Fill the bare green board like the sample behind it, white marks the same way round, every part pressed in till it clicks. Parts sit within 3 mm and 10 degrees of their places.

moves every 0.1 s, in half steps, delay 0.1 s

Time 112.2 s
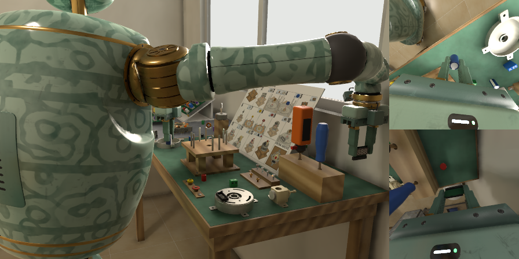C514 R610566460501600501595499533043e565506403 L477581538500600500554500584021e404530543

R497390501 L499482497500544500500
R491392505 L500490500500522500500
R478396509e489448510
R456410519
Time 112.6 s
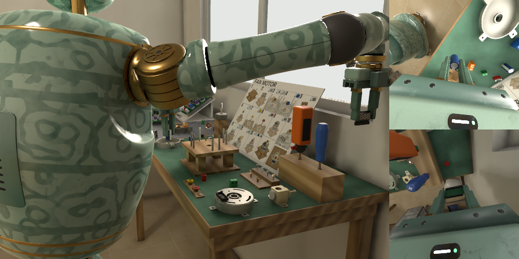C514 R608543461500600501595499533043e564496404 L477578538500600500570500571021e405530543

R436426528
R419452535
R407476543
R402492544
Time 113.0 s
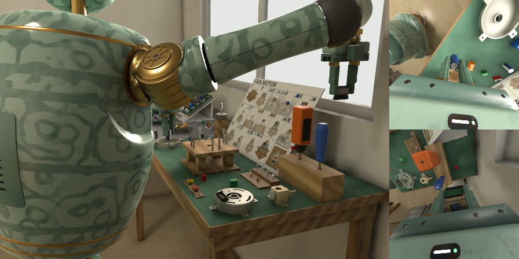C514 R592532469501600500595499533043e562491404 L477578538500600500570500571021e405530543

R400502544
R400506544
R399506545
R399510545
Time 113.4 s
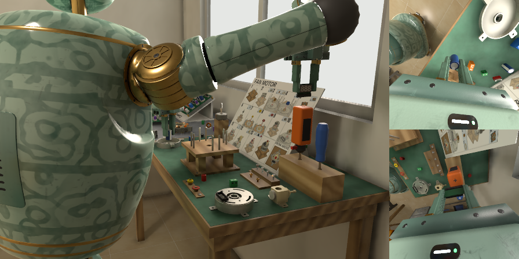C514 R570532478501600500595499533043e562490408 L477578538500600500570500571021e405530543

R402518544
R411538540
R419558535
R439580527 L500498500500502500500
